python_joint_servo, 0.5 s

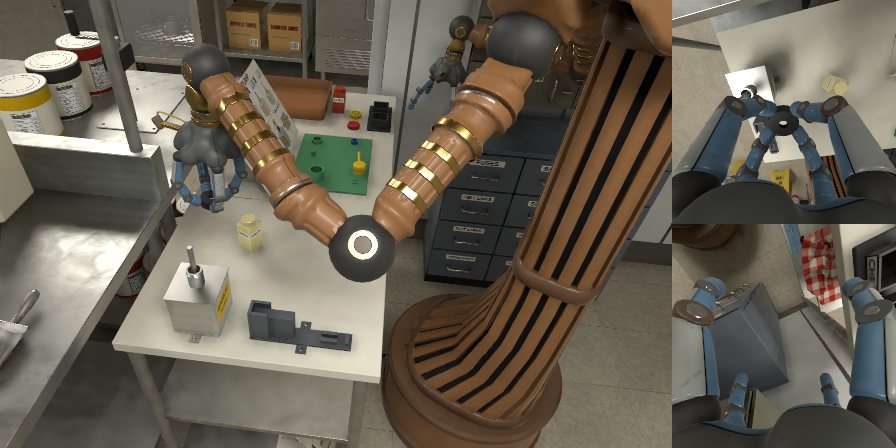R joints -73 -48 77 122 47 -97 58, 459 -488 99, 10 1 -100, 73 -68 7, 195, tips 0 -110 179, 109 0 179, 0 109 179, -109 0 179. L joints 82 55 -68 112 57 -115 162, 565 562 288, 9 6 -99, 86 -51 5, 38, tips 0 26 179, 27 0 178, 0 -31 179, -30 0 179. Torso joints 447. Base. Camera -80 1126 926, 39 -65 -65, -84 -54 4
right.servo_j([-1.282, -0.844, 1.351, 2.123, 0.821, -1.684, 1.016])
right.gripper.move(0.195)
right.move_thumb(0.000, -0.110, 0.179)
right.move_index(0.109, 0.000, 0.179)
right.move_middle(0.000, 0.109, 0.179)
right.move_ring(-0.109, 0.000, 0.179)
left.servo_j([1.429, 0.965, -1.190, 1.950, 0.987, -2.014, 2.834])
left.gripper.move(0.038)
left.move_thumb(0.000, 0.026, 0.179)
left.move_index(0.027, 0.000, 0.178)
left.move_middle(0.000, -0.031, 0.179)
left.move_ring(-0.030, 0.000, 0.179)
torso.move(0.447)
base.move(0.000, 0.000, 0.000)

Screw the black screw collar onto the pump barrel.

right.servo_j([-1.283, -0.844, 1.352, 2.122, 0.821, -1.684, 1.016])
left.servo_j([1.517, 1.173, -1.317, 1.722, 1.194, -1.862, 2.841])
left.gripper.move(0.023)
left.move_thumb(-0.001, 0.004, 0.167)
left.move_index(-0.002, 0.002, 0.161)
left.move_middle(-0.001, 0.002, 0.160)
left.move_ring(0.003, -0.001, 0.159)
